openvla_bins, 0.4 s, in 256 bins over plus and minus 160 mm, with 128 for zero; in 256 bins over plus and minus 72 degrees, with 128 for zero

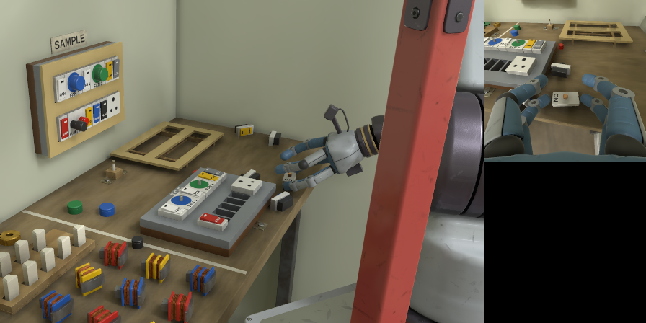R 92 16 1089, -88 33 34, 20 -38 90, 52, tips 18 -34 147, 18 34 146, -18 34 146, -18 -34 146. Base. Camera 1265, 5 -91 -40

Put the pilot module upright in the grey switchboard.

121 128 129 120 141 97 106 128 128 128 128 128 128 128 128 128 128 128 128 128 128 128
